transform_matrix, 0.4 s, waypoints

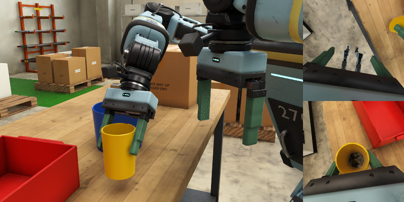R 563 -106 105, 44 39 -81, 64 -76 -2, 69. L 432 71 193, 0 0 -100, 0 -100 0, 110. Camera 719 426 354, -39 -88 -27, -92 40 0
right matrix: 0.627 0.644 0.439 0.563 0.512 -0.765 0.391 -0.106 0.587 -0.020 -0.809 0.105; gripper: 0.069
left matrix: 1.000 0.000 0.000 0.432 0.000 -1.000 0.000 0.071 0.000 0.000 -1.000 0.193; gripper: 0.110

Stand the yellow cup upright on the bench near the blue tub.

right matrix: 0.622 0.644 0.445 0.576 0.514 -0.765 0.388 -0.127 0.590 -0.013 -0.807 0.175; gripper: 0.060
left matrix: 1.000 0.000 0.000 0.431 0.000 -1.000 0.000 0.071 0.000 0.000 -1.000 0.194
